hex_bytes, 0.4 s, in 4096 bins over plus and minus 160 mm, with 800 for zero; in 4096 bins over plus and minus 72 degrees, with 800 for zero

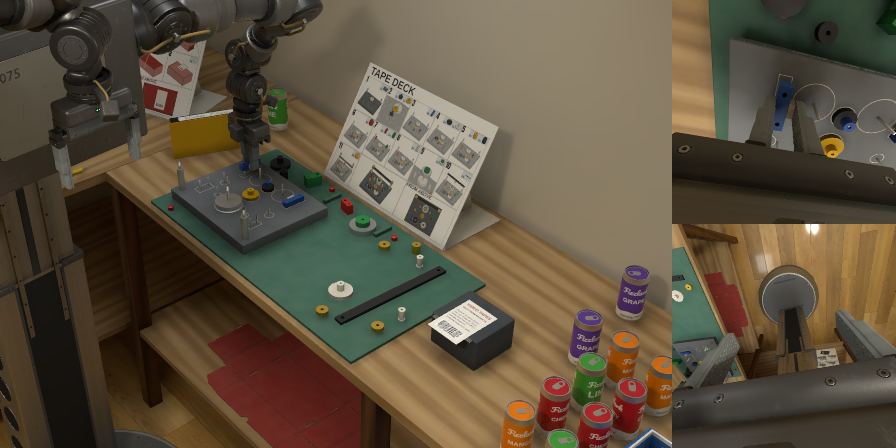R -360 801 1311, 0 100 0, -72 0 -70, 110. L -209 1265 2082, 0 100 0, 63 0 -78, 20. Base. Camera 1335, 0 57 82, 100 0 0

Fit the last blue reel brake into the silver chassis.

8008008008008008000007FB7F983B7FF8007F2FFF800800800
